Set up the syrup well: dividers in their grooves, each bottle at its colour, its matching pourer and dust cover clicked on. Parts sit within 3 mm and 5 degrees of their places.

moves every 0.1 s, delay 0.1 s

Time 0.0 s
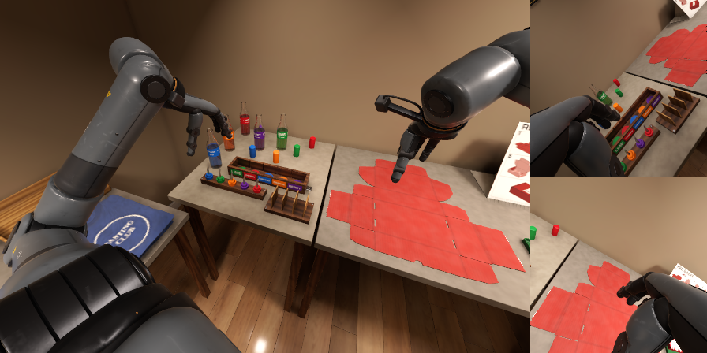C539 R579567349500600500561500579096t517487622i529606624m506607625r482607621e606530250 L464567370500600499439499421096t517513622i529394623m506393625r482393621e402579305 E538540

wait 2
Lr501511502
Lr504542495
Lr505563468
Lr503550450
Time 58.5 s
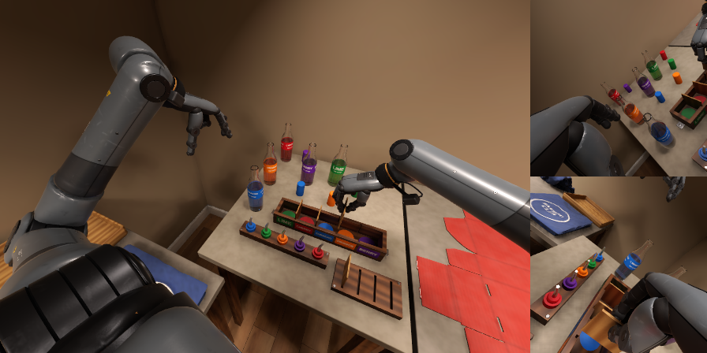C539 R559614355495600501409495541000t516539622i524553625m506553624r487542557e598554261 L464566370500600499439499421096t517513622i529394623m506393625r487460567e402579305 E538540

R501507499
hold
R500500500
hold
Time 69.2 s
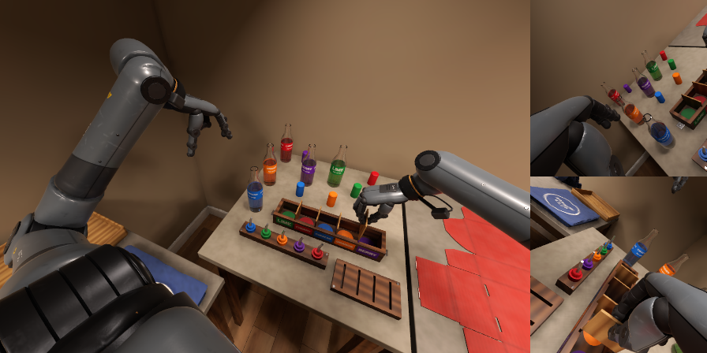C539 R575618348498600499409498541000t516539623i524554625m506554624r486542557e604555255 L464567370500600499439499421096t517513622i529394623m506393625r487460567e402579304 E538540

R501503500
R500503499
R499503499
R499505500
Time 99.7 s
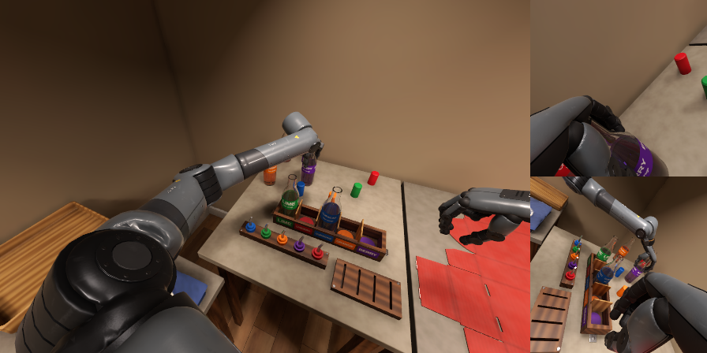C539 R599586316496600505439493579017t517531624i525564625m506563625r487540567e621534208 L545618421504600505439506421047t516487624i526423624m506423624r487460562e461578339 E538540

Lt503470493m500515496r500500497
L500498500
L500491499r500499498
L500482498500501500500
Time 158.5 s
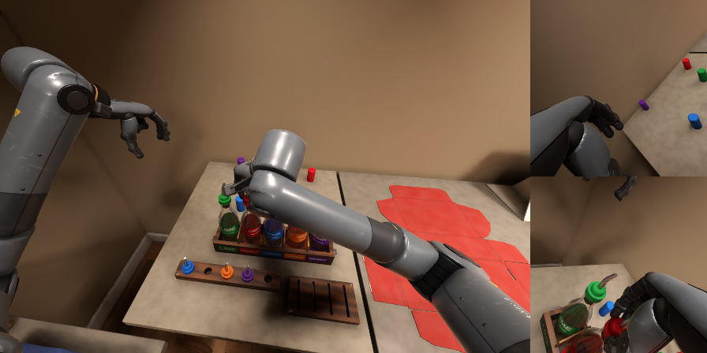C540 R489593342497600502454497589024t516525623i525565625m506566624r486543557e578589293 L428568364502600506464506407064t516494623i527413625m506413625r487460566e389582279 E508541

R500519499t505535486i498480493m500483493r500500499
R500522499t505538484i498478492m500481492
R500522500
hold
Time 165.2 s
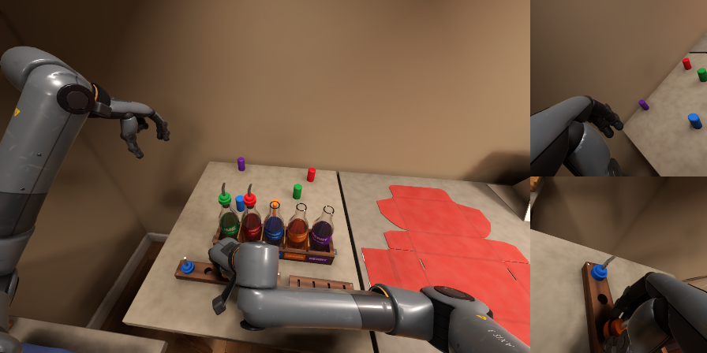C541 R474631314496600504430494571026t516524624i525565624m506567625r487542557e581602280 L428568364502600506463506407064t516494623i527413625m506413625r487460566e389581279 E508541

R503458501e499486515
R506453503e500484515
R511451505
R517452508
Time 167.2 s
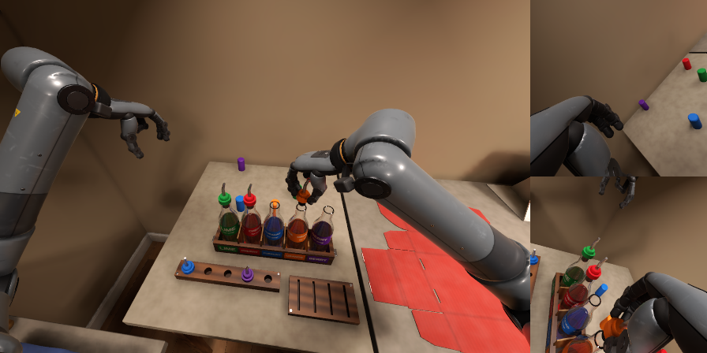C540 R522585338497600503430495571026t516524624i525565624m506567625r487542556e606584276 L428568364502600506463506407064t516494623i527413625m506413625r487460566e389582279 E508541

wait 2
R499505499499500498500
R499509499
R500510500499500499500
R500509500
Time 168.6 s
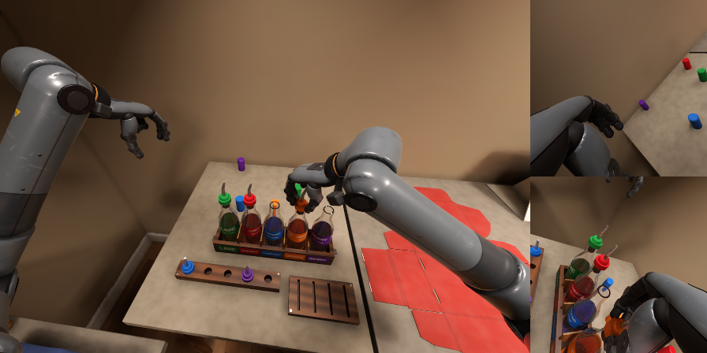C540 R522593338498600503430497571024t516526624i525564624m506567625r487542557e606587274 L428568364502600506463506407064t516494623i527413625m506413625r487460566e389582279 E508541

R500516500t504532488i499486495m500484493
R500519500t505536486i499484495m500482493
R501522501t506539483i499482493m500481492
R500522500i499482494
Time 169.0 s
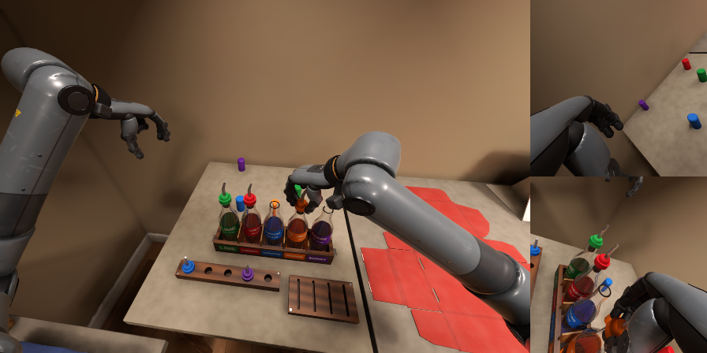C540 R522594339498600505430495571023t516525623i525563624m506566624r486543556e606587274 L428568364502600506463506407064t516494623i527413625m506413625r487460566e389582280 E508541

hold
Rt506539484
hold
R501519500
R501514501
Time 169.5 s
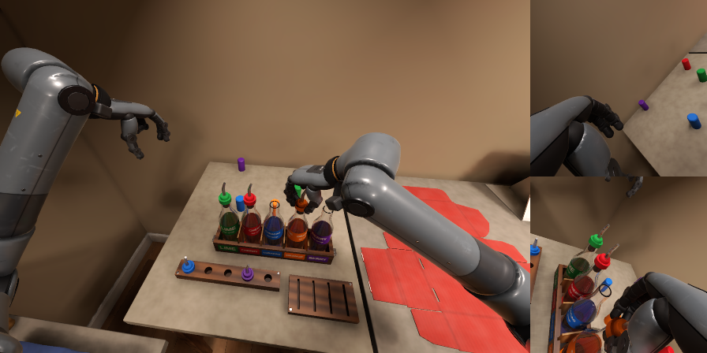C540 R522594339498600505430495571023t516525623i525563624m506566623r486543556e606587274 L428568364502600506463506407064t516494623i527413625m506413625r487460566e389582280 E508541

R501508501t504530490i499487496m500486495
R501506500t501511498i500495499m500495499
R501504500t500499500i500501500m500501500
R501503500
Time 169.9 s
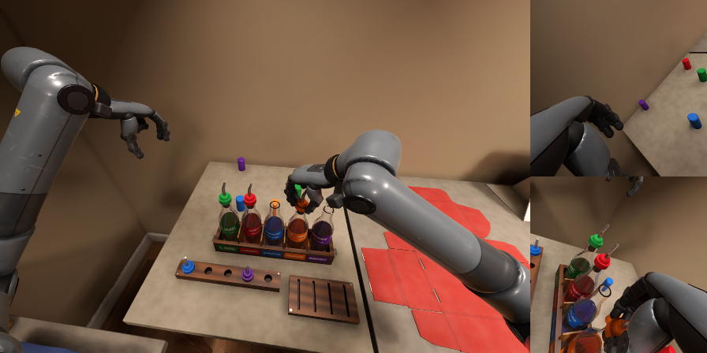C540 R522594338499600503430497571024t516524623i525563624m506566623r486543556e606587273 L428568364502600506463506407064t516494623i527413625m506413625r487460566e389582279 E508541

R500500500t500499500i500502500m500501500
R500492500t500499500i500502500m500502500
R501484500t500495500i501506500m500505500r500499502
R501475500i501507500m500507500r500499505 L500500500
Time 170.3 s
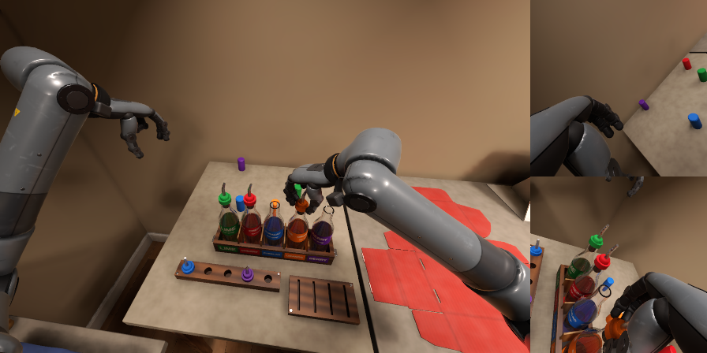C541 R522591338499600502430498571030t516522624i525567624m506569624r486543556e606585275 L428568364502600506464506407064t516494623i527413625m506413625r487460566e389581279 E508541

R499469500t501497500m500504501r500499505
R499469500t501500500m500501501r500499505
R499474499500499500500i500501500r500499505
R494486495500497500500r500499504
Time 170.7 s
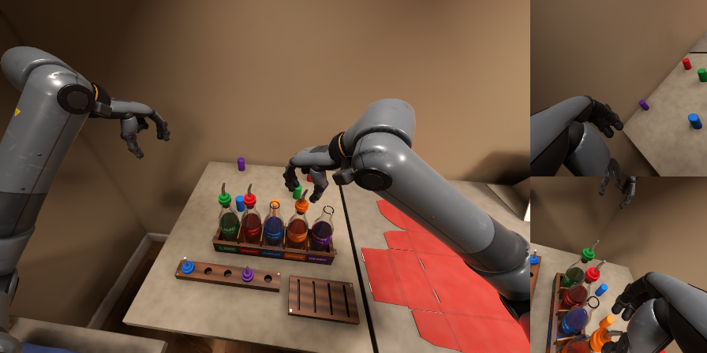C540 R522579338499600502430498571039t516518623i526573624m506574625r487541563e605579280 L428568364502600506464506407064t516494623i527413625m506413625r487460566e389582279 E508541

R488500491500495500500t500501500r500499503
R480514485500491500500
R474525481500488501500i500501500
R471531479500487501500
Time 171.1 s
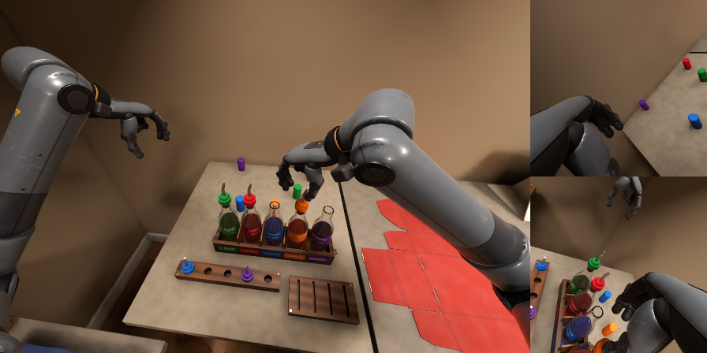C540 R515581333498600502422498563038t517519623i526573624m506574625r487540566e602582281 L428568364502600506463506407064t516494623i527413625m506413625r487460566e389582279 E508541

R469534478500486501500
R469536477501485502500
R470536478501485502500
R471537478500486501500
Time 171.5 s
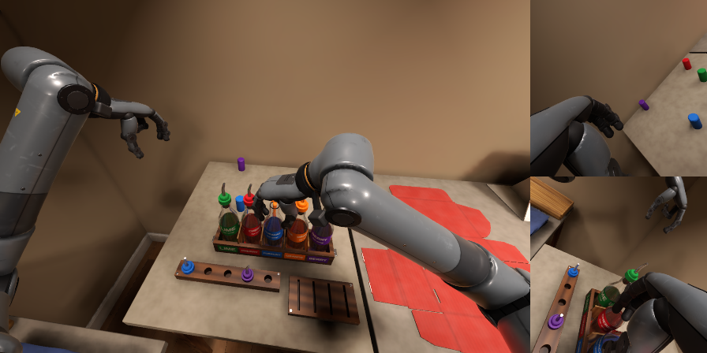C540 R502596323496600502410496544039t517519623i526574624m506574625r487540567e598590279 L428568364502600506463506407064t516494623i527413625m506413625r487460566e389582279 E508541

R473537480500486501500
R476537482500486502500
R480534485500488502500
R489528492500493501500
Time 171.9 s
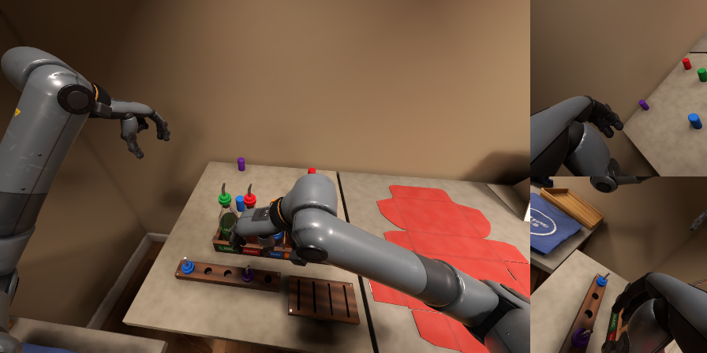C540 R491611315495600501404495526039t517520623i526574624m506574625r487540567e595595277 L428568364502600506464506407064t516494623i527413625m506413625r487460566e389582279 E508541

R496521497500496500500
R500511499
R500503499
R500500500
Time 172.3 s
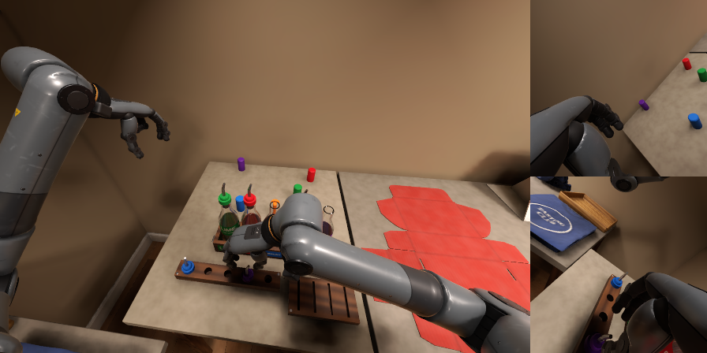C540 R488620313495600501402494519039t517520623i526574624m506574625r487540567e594598275 L428568364502600506463506407064t516494623i527413625m506413625r487460566e389582279 E508541

hold
hold
R501507500
R501514500
R500519500
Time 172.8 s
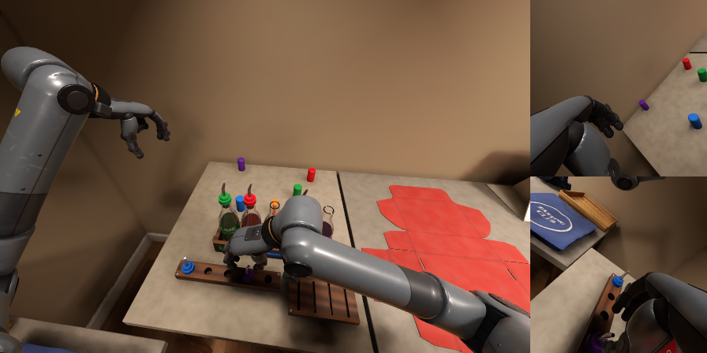C540 R488622313495600501402494519039t517520623i526574624m506574625r487540567e594598275 L428568364502600506463506407064t516494623i527413625m506413625r487460566e389582279 E508541

R500522500
R500523500
R500522500
R500518500
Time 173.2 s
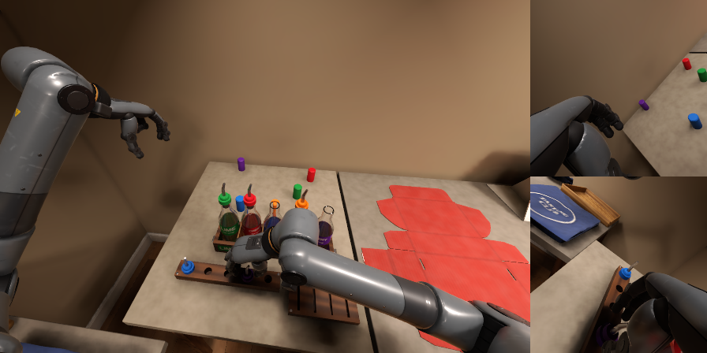C540 R488633313495600501402494519039t517520623i526574624m506574625r487540567e594601271 L428568364502600506463506407064t516494623i527413625m506413625r487460566e389582279 E508541

R500514500
R500507500
hold
Rt500503500i500498500m500497500
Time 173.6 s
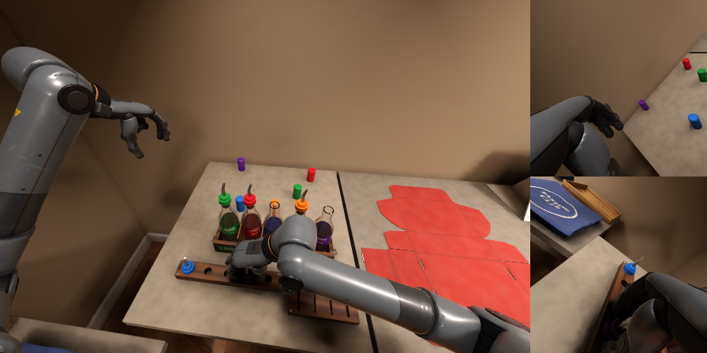C540 R488636313495600501402494519039t516519623i526574624m506574625r487540567e594602270 L428568364502600506464506407064t516494623i527413625m506413625r487460566e389582279 E508541

Rt500505500i500496500m500495500
Rm500495500
Ri500496500m500495500
Rt500505500i500497501m500495500
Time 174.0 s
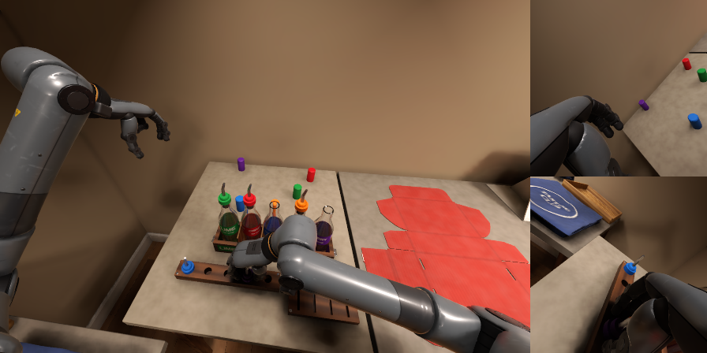C540 R488636313495600501402495519032t516521624i526570624m506568625r487540567e594602270 L428568364502600506463506407064t516494623i527413625m506413625r487460566e389582279 E508541

Ri500497501m500498500
Rt501506500i500495500m500500499
Rt501502500i499493500
Ri500496500
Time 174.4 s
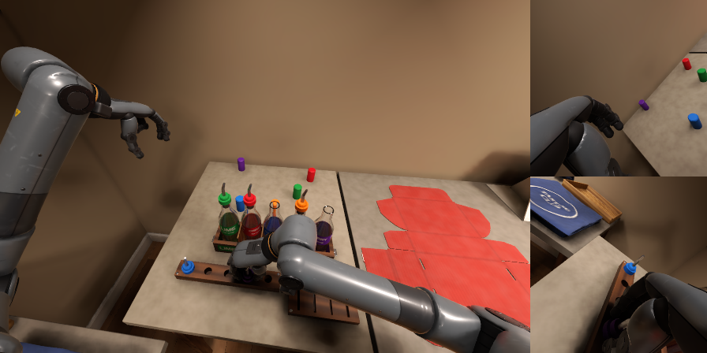C540 R488636313495600501402495519029t516522624i525566625m506568624r487540567e594602270 L428568364502600506463506407064t516494623i527413625m506413625r487460566e389582279 E508541

Rt501507499i500497499m500497500
Rt501513497i500495498m500495499r500500497
Rt501517496i500494497m500493498
Rr500500497
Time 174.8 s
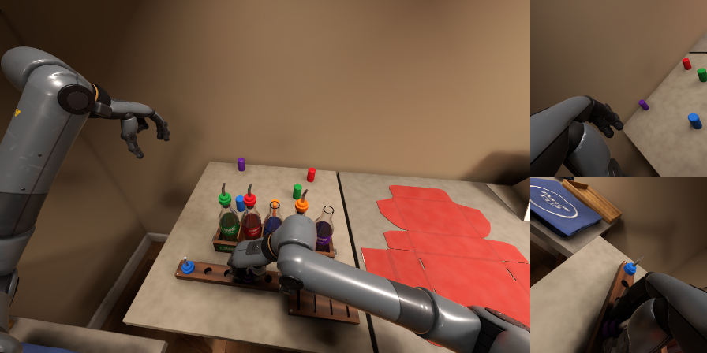C540 R488636313495600501402495519026t516524624i525565625m506566624r487540564e594602270 L428568364502600506463506407064t516494623i527413625m506413625r487460566e389582279 E508541

Ri499493498r500500497
R500502500m500493498r500500497
Rr500500497
hold
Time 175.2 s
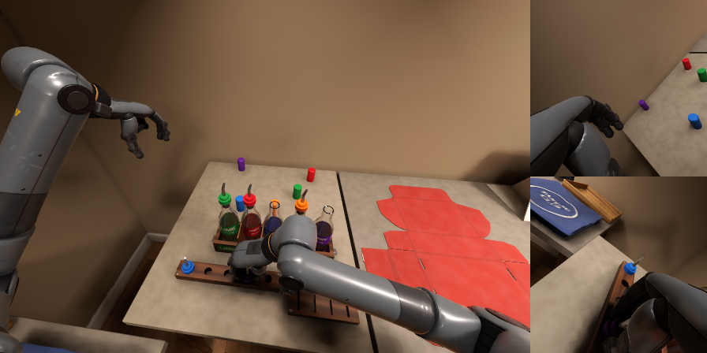C540 R488636313495600501402495519026t516524623i525565624m506566624r487540560e594602270 L428568364502600506463506407064t516494623i527413625m506413625r487460566e389582279 E508541

R500501500r500501497
R500492500
R500482500
R501470501t502514497r500501499
R502461501
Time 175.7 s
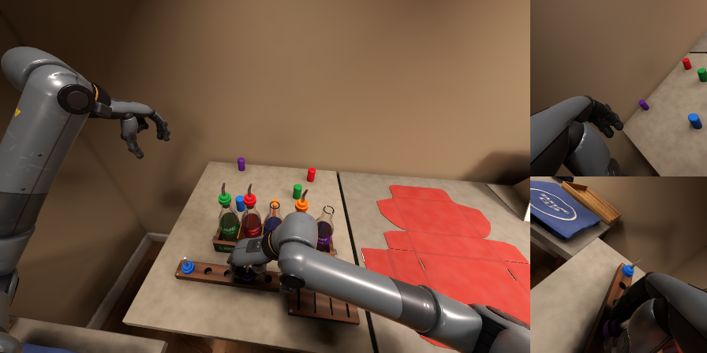C541 R488631313495600501402495519026t516524623i525565624m506566624r487541558e594600272 L428568364502600506463506407064t516494623i527413625m506413625r487460566e389582279 E508541

R505453502e501488513
R509449503
R513449506
R518451508
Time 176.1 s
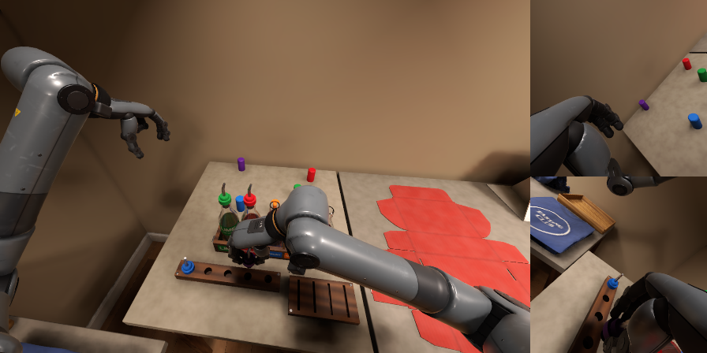C540 R491613314494600501402494519026t516524623i525565624m506566624r487542557e595595277 L428568364502600506464506407064t516494623i527413625m506413625r487460566e389582279 E508541

R524454510
R528457512
R532460514
R535463516500500499500
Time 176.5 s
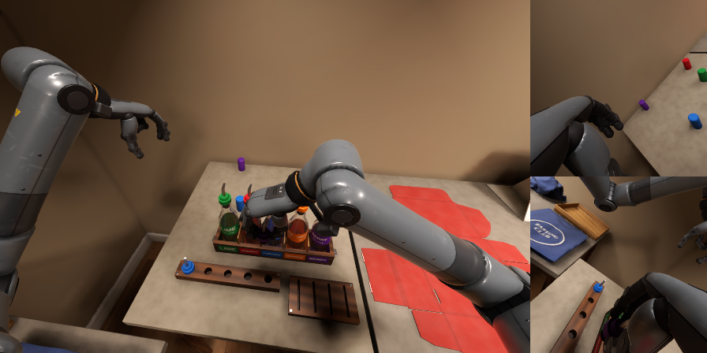C540 R502590319494600501402494519026t516524623i525565624m506566624r487542557e601584281 L428568364502600506463506407064t516494623i527413625m506413625r487460566e389582279 E508541

R538467517
R540470518
R542474518
R543479519
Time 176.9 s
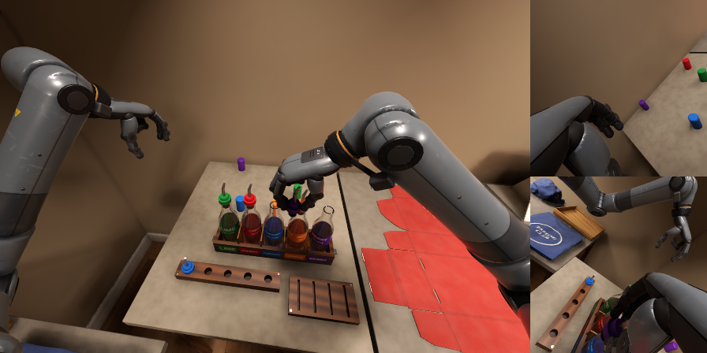C540 R520575327495600501402494519026t516524623i525565624m506566624r487542557e607577279 L428568364502600506463506407064t516494623i527413625m506413625r487460566e389582279 E508541

R541489518
R536501516
R527517512
R516529507
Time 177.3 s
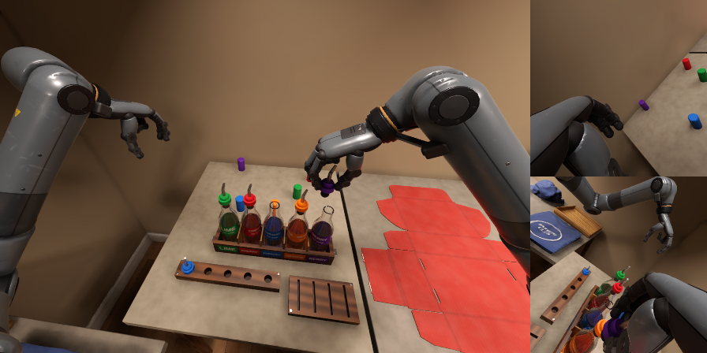C540 R536573334494600501402494519026t516524623i525565624m506566624r487542557e611576275 L428568364502600506463506407064t516494623i527413625m506413625r487460566e389582279 E508541

R507530503
R502523501500500499500
R500513499
hold
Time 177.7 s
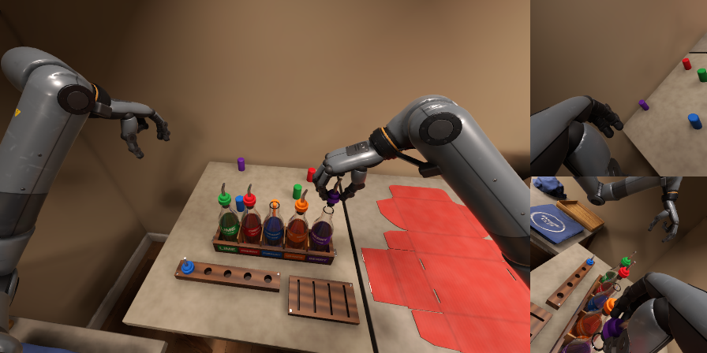C540 R540583336495600501402495519026t516524623i525565624m506566624r487542557e612580271 L428568364502600506463506407064t516494623i527413625m506413625r487460566e389582279 E508541

R500500500
hold
hold
R500505500502500499500
R499509500503500497500
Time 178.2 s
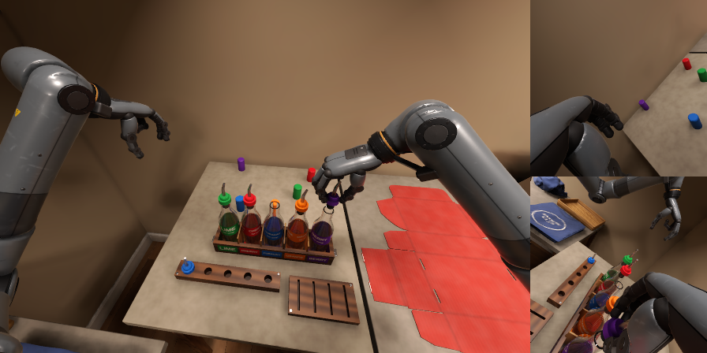C540 R540585336496600501402495519026t516524623i525565624m506566624r487542557e612581270 L428568364502600506463506407064t516494623i527413625m506413625r487460566e389582279 E508541

R499510499
R500509499
R501507500
hold
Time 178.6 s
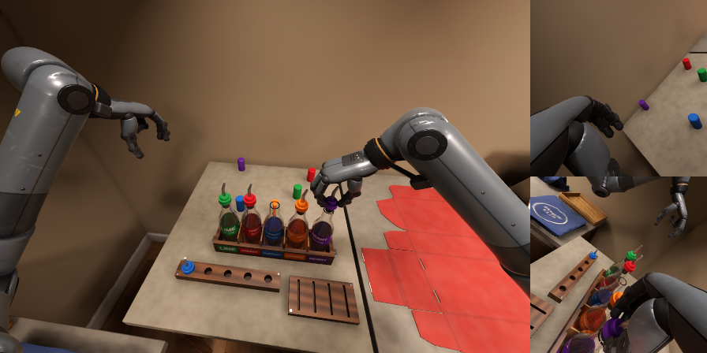C540 R540589336498600504402498519026t516524623i525565624m506566624r487542557e612582269 L428568364502600506463506407064t516494623i527413625m506413625r487460566e389582279 E508541

R500500500
hold
hold
R500505500t502518496i499492498m500490496r500501500
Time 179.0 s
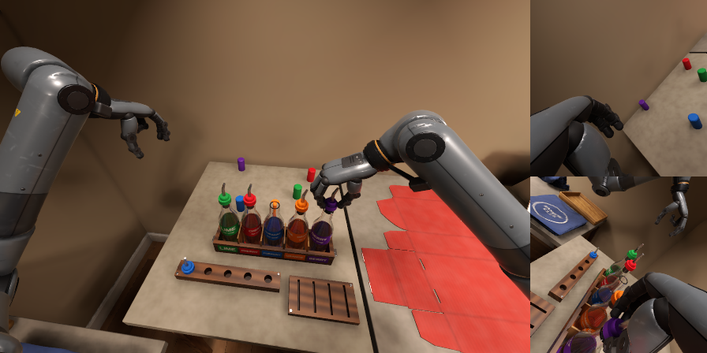C540 R540589336498600504402497519026t516524623i525565624m506566624r487542557e612582269 L428568364502600506463506407064t516494623i527413625m506413625r487460566e389582279 E508541

R500510500t503530491i499486496m500485494
R500512499t504538485i498481494m500481491
R501512499i498481493
R501512500t505538484i498480493m500480490
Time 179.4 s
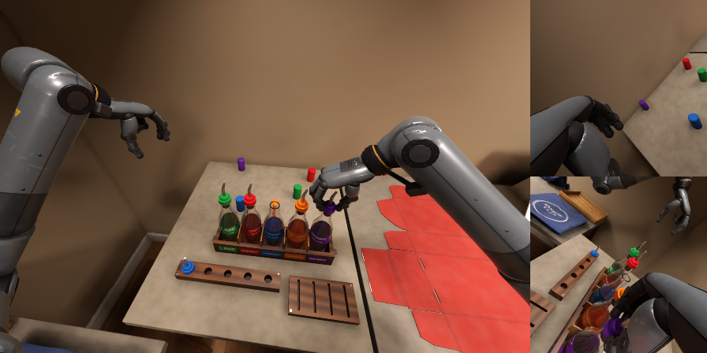C540 R539593336498600504402497519024t516525624i525565625m506566624r486543557e612583268 L428568364502600506463506407064t516494623i527413625m506413625r487460566e389582279 E508541

R501515499r500500499
R501519500t506538484m500481493e498510494
R502521500
R502521499
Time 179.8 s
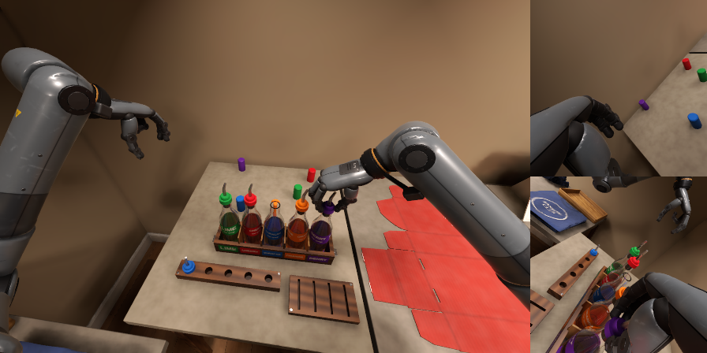C540 R539594337497600506402496519023t515526623i525564624m506566624r486543556e612585268 L428568364502600506464506407064t516494623i527413625m506413625r487460566e390582280 E508541

R501501503499500500500
hold
hold
hold
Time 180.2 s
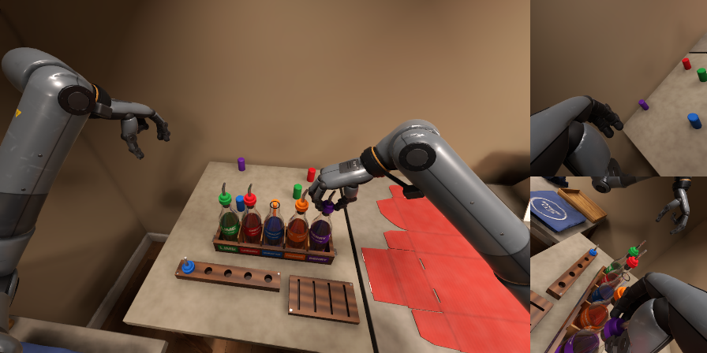C541 R539593337497600505402496519024t515526623i525564625m506567624r486543556e612585267 L428568364502600506463506407064t516494623i527413625m506413625r487460566e389582279 E508541

hold
hold
R501501501500500500500
hold
